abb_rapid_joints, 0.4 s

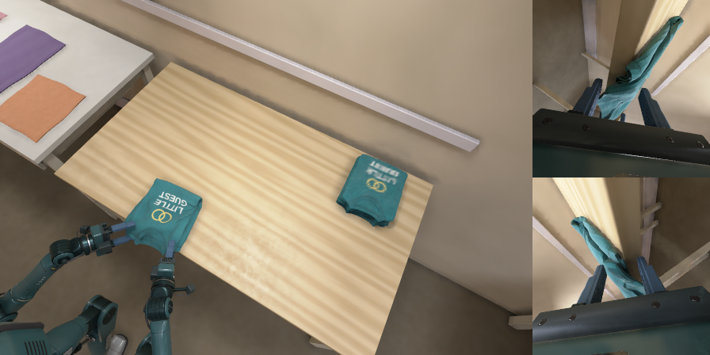R joints 4 27 -24 122 -156 44 108, 487 -102 810, 78 49 -39, -44 -1 -90, 49. L joints -2 9 -19 122 -161 49 93, 474 59 808, 79 -50 -36, 42 1 91, 57. Torso joints 299. Base. Camera 400 -482 1844, 42 20 -89, 48 -88 3
T_ROB_R: MoveAbsJ [4.0,27.2,-23.6,121.9,-156.1,44.4,107.7], vmax, fine, tool0;
T_ROB_R: g_MoveTo 48.7;
T_ROB_L: MoveAbsJ [-2.4,8.8,-19.2,122.3,-160.6,48.9,93.1], vmax, fine, tool0;
T_ROB_L: g_MoveTo 57.1;
Set_torso [298.7];
Set_base [0.0,0.0,0.0];

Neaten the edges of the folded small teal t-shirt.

T_ROB_R: MoveAbsJ [4.0,27.3,-23.1,123.9,-156.2,46.5,108.2], vmax, fine, tool0;
T_ROB_R: g_MoveTo 28.0;
T_ROB_L: MoveAbsJ [-2.3,8.4,-18.9,124.8,-161.1,51.7,93.7], vmax, fine, tool0;
T_ROB_L: g_MoveTo 27.6;
Set_base [0.1,0.0,0.0];
